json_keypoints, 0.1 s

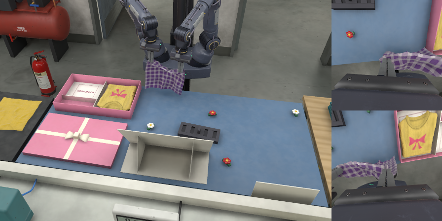R 394 -110 267, 0 0 -100, -9 -100 0, 2. L 412 62 230, 0 0 -100, -19 -98 0, 2. Base. Camera 1776 214 1213, -72 -12 -69, -17 98 0
{"right": {"points": [393.9, -110.4, 387.4, 394.7, -99.1, 267.4, 392.7, -121.0, 267.3]}, "left": {"points": [411.3, 62.6, 349.7, 409.6, 51.9, 229.7, 413.7, 73.0, 229.7]}, "base": [0.0, 0.0, 0.000]}

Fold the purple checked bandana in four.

{"right": {"points": [390.5, -108.0, 395.7, 390.7, -97.7, 275.7, 389.7, -117.7, 275.7]}, "left": {"points": [400.3, 70.5, 373.2, 399.2, 61.5, 253.1, 401.2, 81.4, 253.3]}, "base": [0.0, -0.2, 0.000]}
